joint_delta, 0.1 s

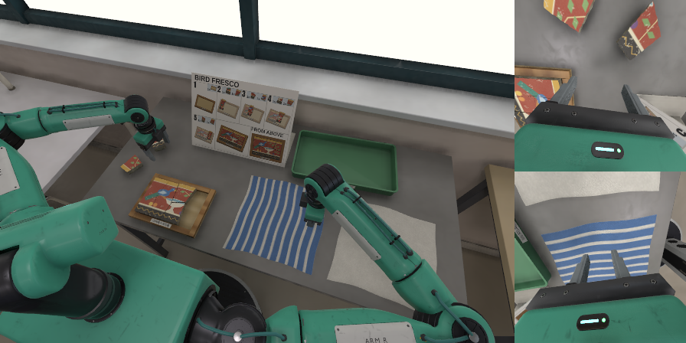R joints 90 73 -80 128 96 -98 -35, 431 -337 106, 0 -1 -100, -100 -2 0, 41. L joints 114 54 -115 111 100 -82 -43, 542 288 88, 0 2 -100, 99 -11 0, 86. Torso joints 498. Base. Camera 95 -302 838, 51 21 -84, 32 -95 -4

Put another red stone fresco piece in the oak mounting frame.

L499507485428505501631503 B500500500
